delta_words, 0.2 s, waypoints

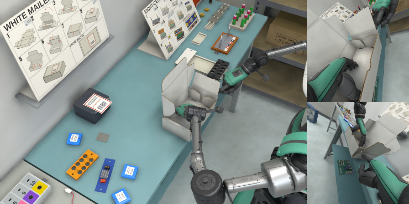R 335 1198 1097, -15 99 -5, -94 -16 -31, 0, tips 26 83 87, 31 141 100, 5 40 64, -10 38 59, -21 38 54. L 144 1196 933, 0 100 1, 19 1 -98, 84, tips 14 2 125, 21 -97 126, 3 -98 125, -12 -98 121, -27 -98 106. Base. Camera 2062, -1 75 66, 100 1 0

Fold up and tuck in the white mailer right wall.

R left 10 up 6 near 2 ccw 1 tipright 1t500500500i498503496m500500500r500499501l500500500 L down 12 near 3 tipright 1 close 1t501501500i500500500m500499501r500500500l500499499 B500500500
